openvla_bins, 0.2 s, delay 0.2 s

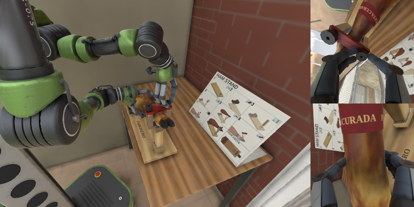R -28 13 730, 77 43 47, -51 86 4, 78, tips 0 -43 145, 12 50 147, -12 55 146. L 49 -8 567, 9 88 47, 63 -41 66, 24, tips 0 21 144, 12 -20 146, -12 -21 147. Base. Camera 646, 0 -79 -61

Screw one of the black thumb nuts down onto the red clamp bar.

128 128 128 128 128 128 129 128 128 128 128 128 128 128 128 128 127 128 128 128 59 76 47 128 126 129 128 131 129 128 131 128 128 128 128
